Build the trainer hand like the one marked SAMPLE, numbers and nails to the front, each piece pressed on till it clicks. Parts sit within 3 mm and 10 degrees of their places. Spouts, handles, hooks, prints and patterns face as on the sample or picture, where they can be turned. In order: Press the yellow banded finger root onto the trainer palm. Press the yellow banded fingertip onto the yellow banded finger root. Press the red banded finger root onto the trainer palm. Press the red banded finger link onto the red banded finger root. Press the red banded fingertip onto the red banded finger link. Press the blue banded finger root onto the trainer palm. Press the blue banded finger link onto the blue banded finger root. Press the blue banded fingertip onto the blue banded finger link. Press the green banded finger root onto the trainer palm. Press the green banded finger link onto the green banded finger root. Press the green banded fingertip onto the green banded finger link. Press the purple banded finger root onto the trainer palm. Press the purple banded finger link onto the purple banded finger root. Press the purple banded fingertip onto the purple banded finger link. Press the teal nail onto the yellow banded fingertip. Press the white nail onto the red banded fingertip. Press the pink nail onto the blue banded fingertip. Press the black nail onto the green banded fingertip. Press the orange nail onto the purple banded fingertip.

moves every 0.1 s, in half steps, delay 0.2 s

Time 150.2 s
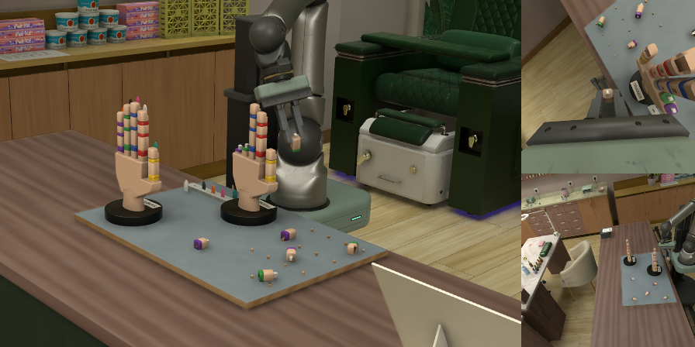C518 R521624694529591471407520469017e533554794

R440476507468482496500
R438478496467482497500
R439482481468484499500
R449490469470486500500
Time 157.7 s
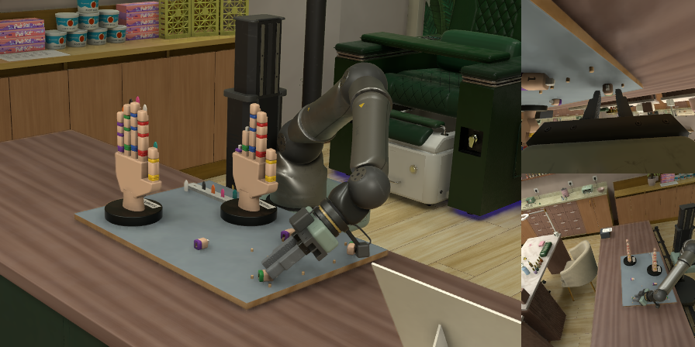C518 R508662606425564484520500402026e558596701

R500500500
R500500500500500500473
hold
hold
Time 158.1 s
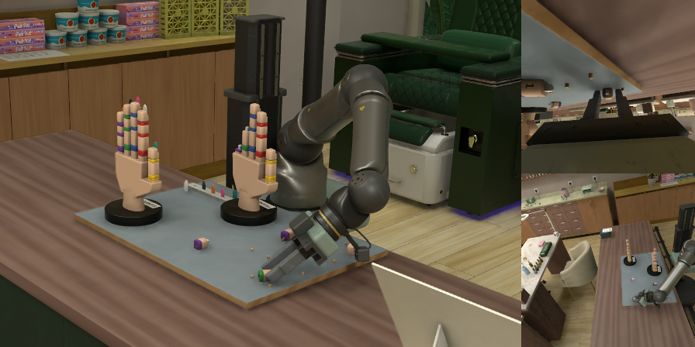C518 R508663605425564484520500402026e558596700

hold
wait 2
R499482502498502499500
R498464503498502496500
R497450508494506485500
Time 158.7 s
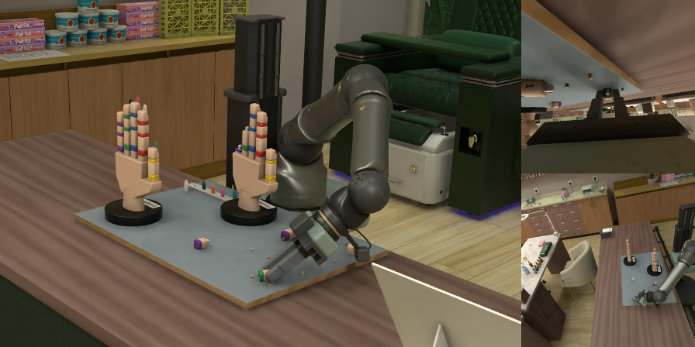C518 R508663605425564484520500402017e558596700

R495442516490512477500
R488438529488516473500
R484442538487516470500
R481448546489516469500
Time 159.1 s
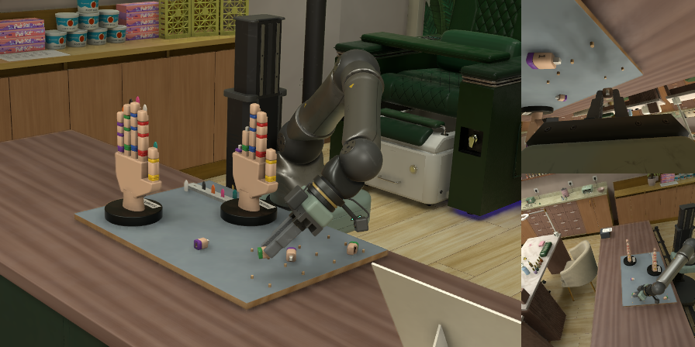C518 R507651608432572485513491401017e554589704

R480452550489516469500
R479456554490518470500
R477460557491518468500
R475464559491518468500
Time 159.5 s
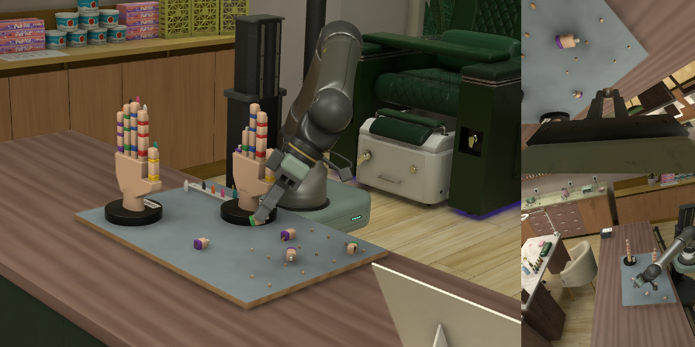C518 R503639619449585485497481402017e545576715

R477464560490518470500
R478466561490518470500
R477468563490518470500
R479470564490518470500
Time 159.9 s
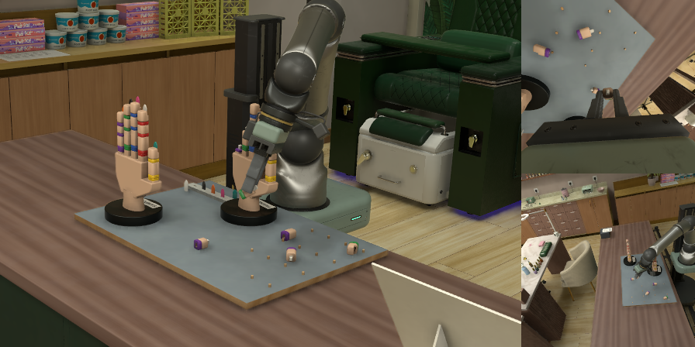C518 R498631632468593483479476405017e536565728

R480470563490518470500
R480470563489518469500
R480470566489518469500
R484472568489516472500
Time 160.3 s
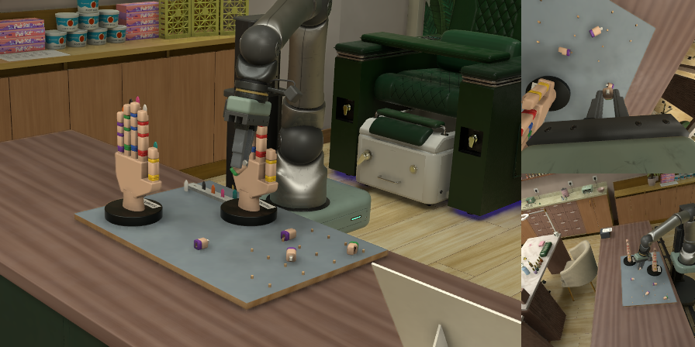C518 R493624646488597478460475412017e530558742

R485472566489516472500
R488472566487518470500
R489474567487518470500
R494474571489516469500
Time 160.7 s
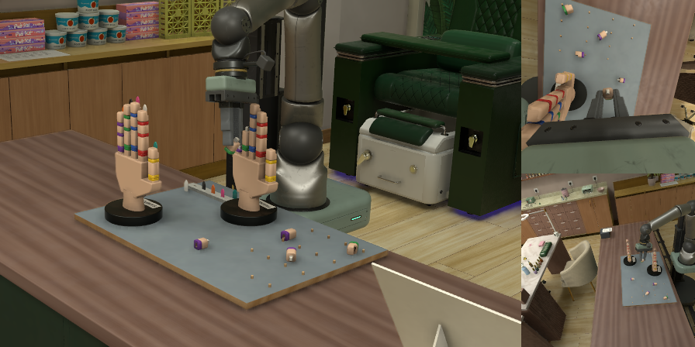C518 R490618661507595469443478421017e526554758

R500474570489516469500
R505474569490516470500
R516476568490516470500
R529484557492516471500
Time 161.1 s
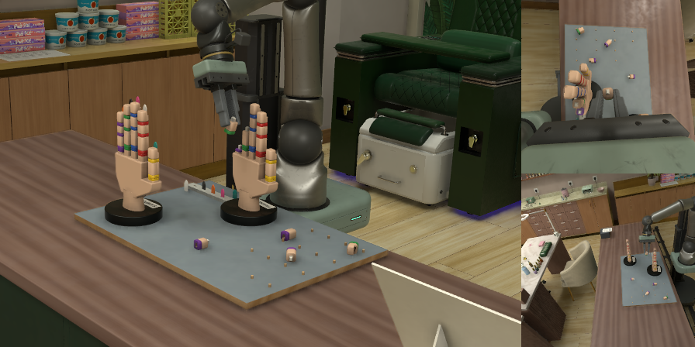C518 R489612677524588458429486431017e525552774

R539494547493514472500
R531506526494508481500
R517512510497504490500
R507512500
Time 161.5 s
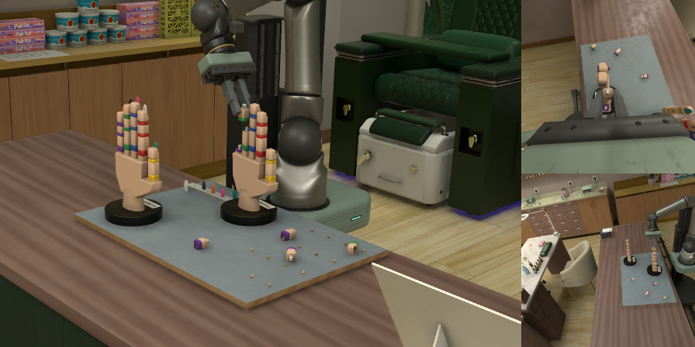C518 R496609689536578449420498440017e526553791

R503508500
hold
R500502500
hold
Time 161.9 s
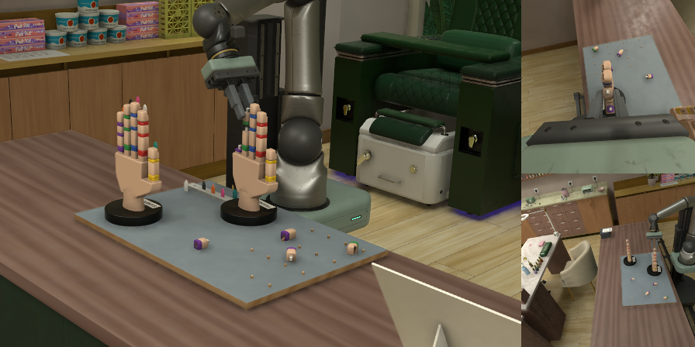C518 R497612689538577448419500441017e527553793

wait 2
R498504499
R498508499503500500500
R500514500
R500516500502498501500
R501518498
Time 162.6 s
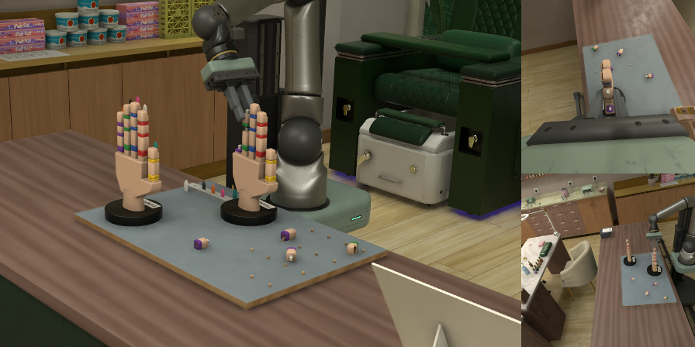C518 R497613689538577449419500441017e527553792

R501524498503500502500
R501524498505500504500
R502526497
R502528497
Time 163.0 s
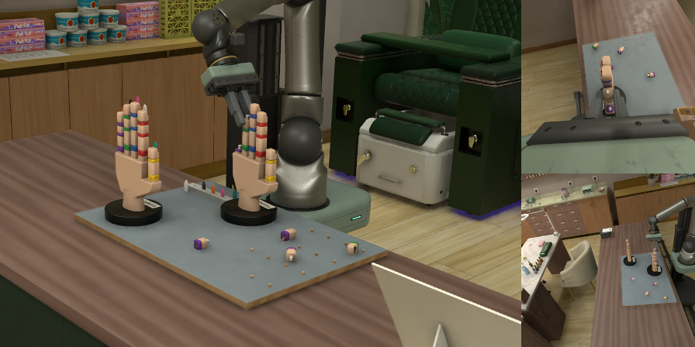C518 R497615689538577449420500441018e526553791

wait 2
R501516498504500501500
R500506500502500501510
R500504500502500501509
hold
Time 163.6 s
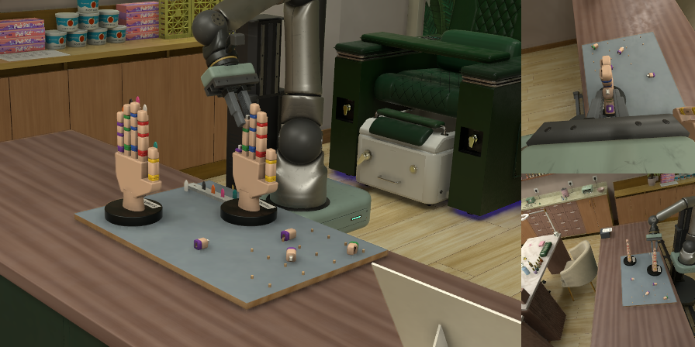C518 R497615689538577449420500441018e526553791

hold
R500498500
hold
hold
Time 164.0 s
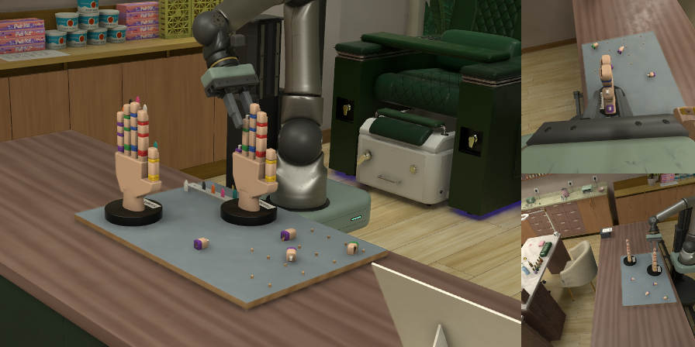C518 R497616689538578449420500441027e526553791

hold
R500478500
R500454500
R500438500
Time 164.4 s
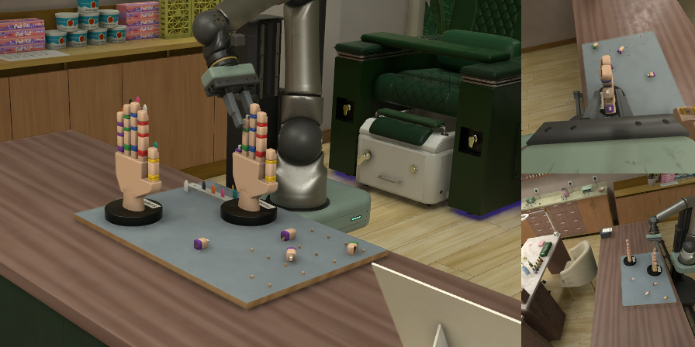C518 R497615689538578449420500441027e526553791

R500430500
R500436500
R501448498
R501472498
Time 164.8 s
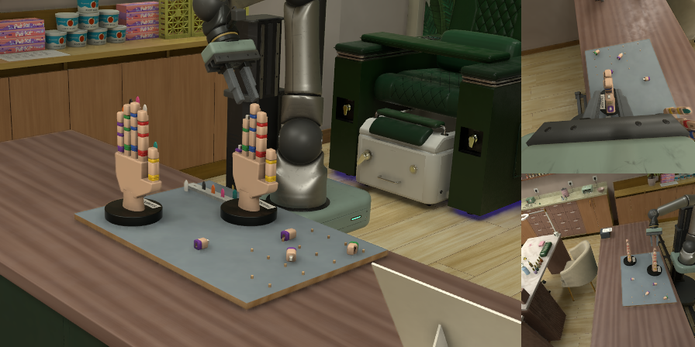C518 R497601689537578449420500441027e527554793

R500492500
hold
hold
B501500500
B510500500
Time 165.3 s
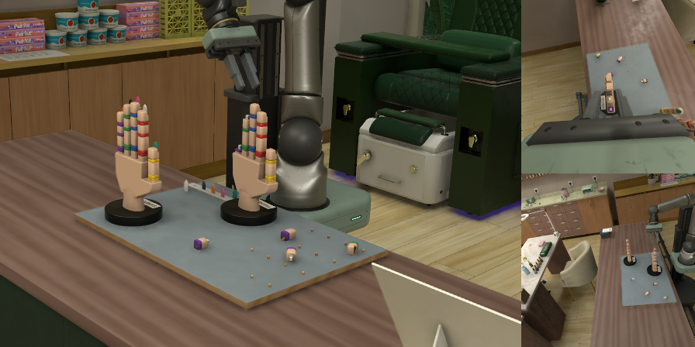C518 R497596689537578449420500441027e526554793

B523500500
B531500500
B529500500
B516500500
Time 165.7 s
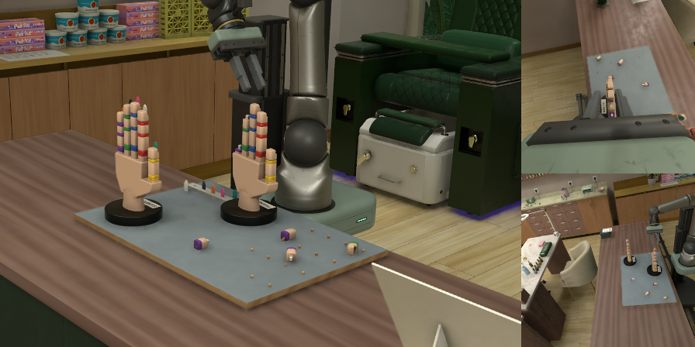C518 R502596684538578449420500441027e530554790

hold
hold
hold
hold
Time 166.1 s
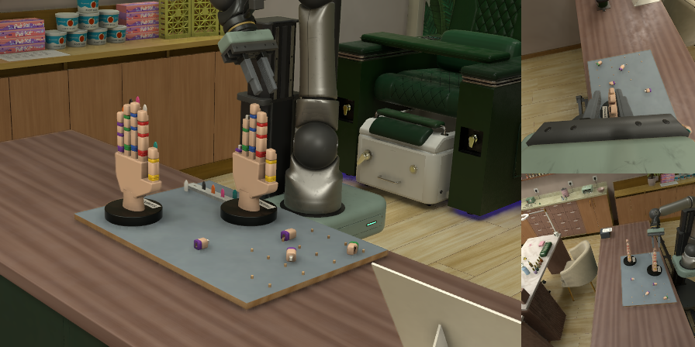C518 R506596680537578449420500441027e535554784

hold
hold
R506502495506504502500
R512508487512508504500
R523528477518512506500
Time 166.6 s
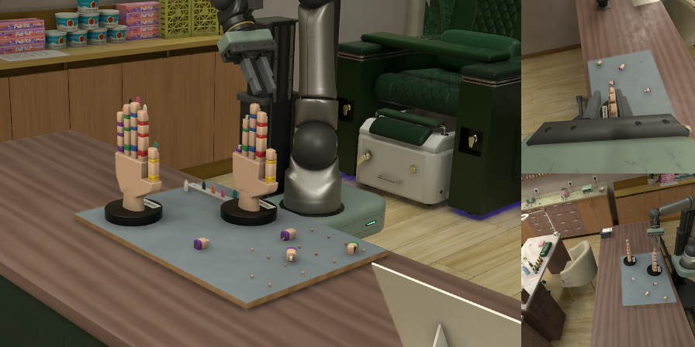C518 R506596680537578449420500441027e535554784

R530546470524518508500
R537554465527520511500
R538554463529520512500
R538552463529520512500
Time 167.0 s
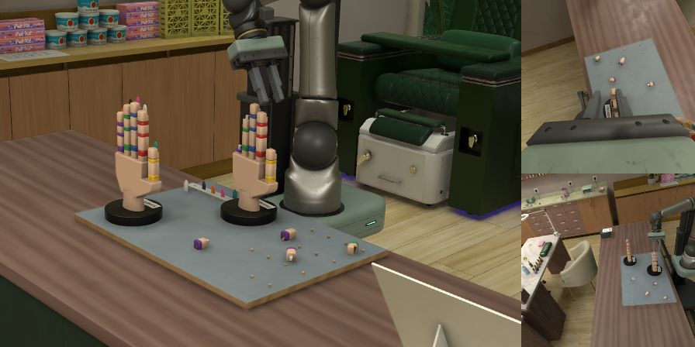C518 R510602675529586457414504449027e536553780

R538550463529522512500
R539550462530522510500
R542550461528520509500
R541550463528520509500
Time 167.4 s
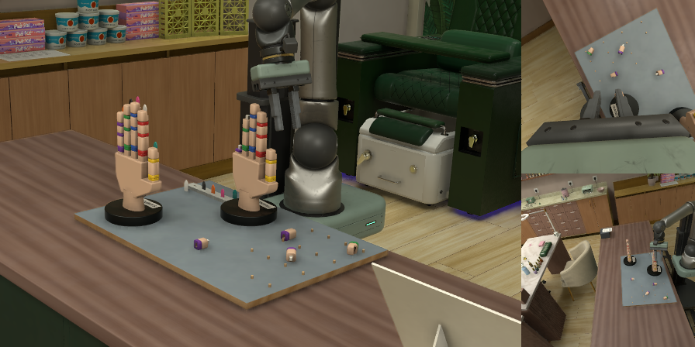C518 R519613667515595474407506465027e536552768

R541548463530520507500
R541548463531520506500
R543548463532520504500
R544548465532520501500
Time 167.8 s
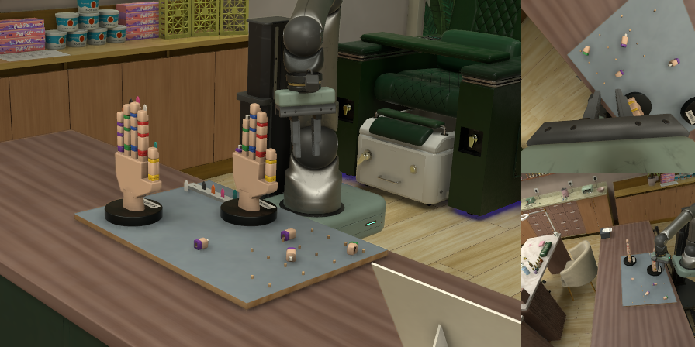C518 R528624659506600495402505481027e537553750

R545548464530520500500
R542548464530520500500
R542550464530520500500
R540552467532520501500
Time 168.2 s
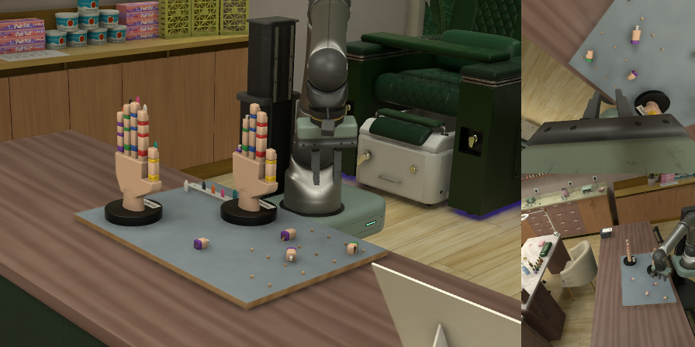C518 R538635650506598519400506498027e540560728

R537554471532520501500
R534558475530520500500
R525556484526518499500
R514548491517512500500
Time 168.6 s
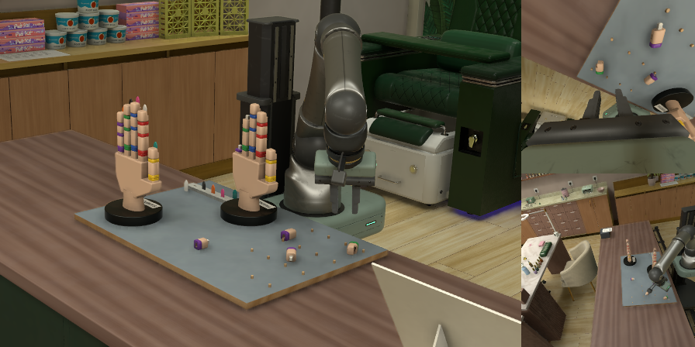C518 R547647643509591541401503515027e544573707

R505534496509506502500
R501518498503502500500
R500508500
hold
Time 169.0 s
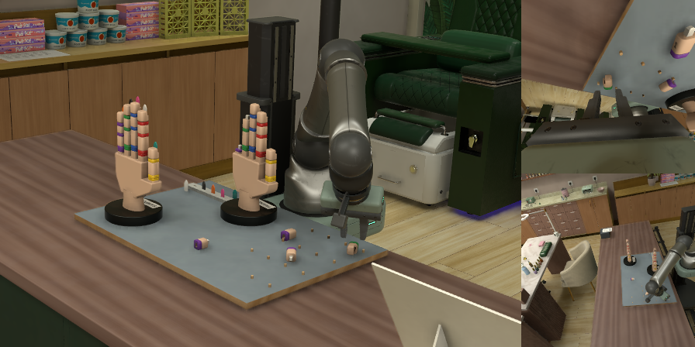C518 R551657640513584553403500525027e545583697

hold
hold
R500510500500502500500
R500522500
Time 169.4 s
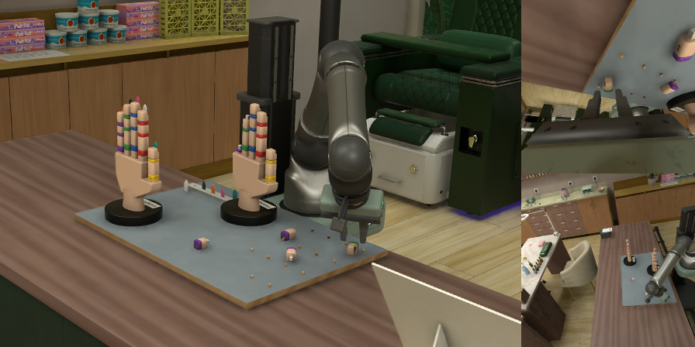C518 R551658640514584553403500525027e545583696

R497528500
R500526500
R500514500
R500504500
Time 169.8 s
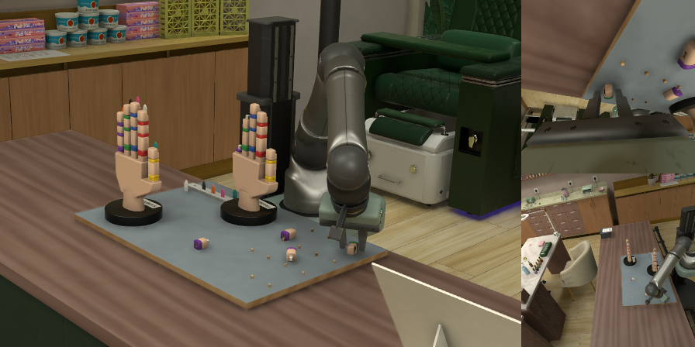C518 R550663641514584553403500526027e545584695

hold
R500500500500500500473
hold
hold
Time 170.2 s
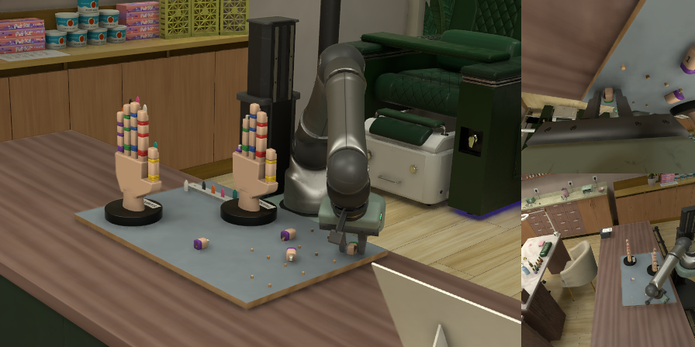C518 R550664640514584553403500526027e545585695

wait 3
Re486500499
Re471500498
Re464500498
Re461500498
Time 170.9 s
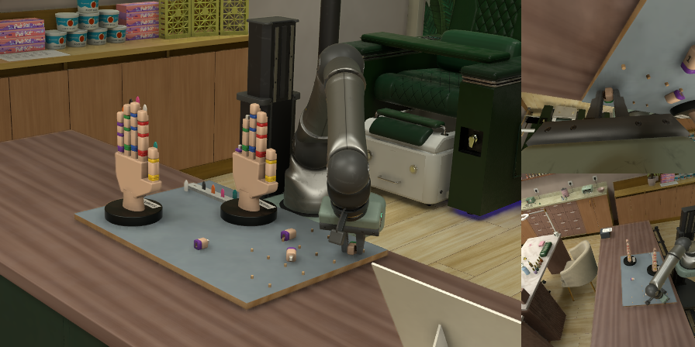C518 R551664641514584553403500526018e544585695

Re460502497
Re460506497
Re460508497
Re461508495
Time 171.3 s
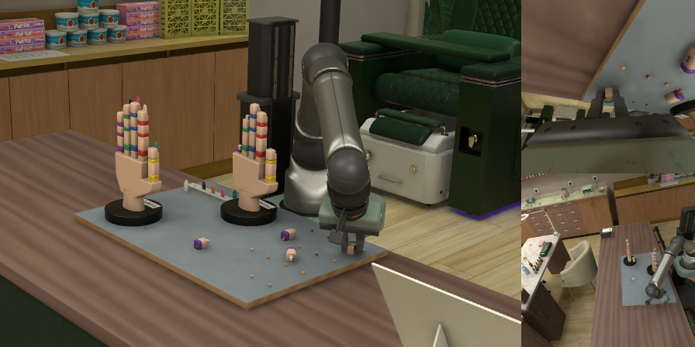C518 R550664641514584553403500526018e535585695

R500492500e470504500
R500476500498500499500e484494508
R498460506491496498500
R496446519481490496500
